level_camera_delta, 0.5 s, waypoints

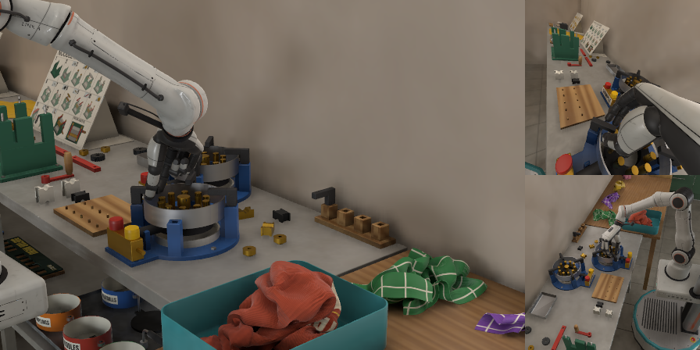R -256 588 1711, -32 94 9, 10 -6 99, 26, tips 21 43 177, 33 90 178, 8 90 178, -14 58 87, -30 56 79. Base. Camera 1513, 0 31 95, 100 1 0

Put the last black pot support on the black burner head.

R520456503500516500502t500500500i500501500m501501500r500499506l500500505 B500500500
